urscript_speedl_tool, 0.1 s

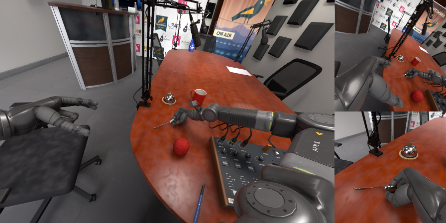R 99 469 470, -56 81 -17, -25 3 97, 0, tips 15 39 122, 17 53 123, 6 44 64, -10 41 57, -21 40 52. L -186 253 245, 87 44 24, 28 -4 -96, 96, tips 15 11 123, 24 -104 125, 6 -104 125, -10 -40 66, -21 -39 60. Camera 482, 9 64 76, 99 -14 0

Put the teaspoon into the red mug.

speedl(in_tool([0.053, 0.002, -0.110, 0.00, 0.00, 0.00]), a=5) # right
rq_move(255) # right
set_thumb([0.000, 0.000, 0.000]) # right
set_index([0.000, 0.000, 0.000]) # right
set_middle([0.000, 0.000, 0.000]) # right
set_ring([0.000, 0.000, 0.000]) # right
set_little([0.000, 0.000, 0.000]) # right
speedl(in_tool([0.000, 0.000, 0.000, 0.00, 0.00, 0.00]), a=5) # left
rq_move(0) # left
set_thumb([0.000, 0.000, 0.000]) # left
set_index([0.000, 0.000, 0.000]) # left
set_middle([0.000, 0.000, 0.000]) # left
set_ring([0.000, 0.000, 0.000]) # left
set_little([0.000, 0.000, 0.000]) # left
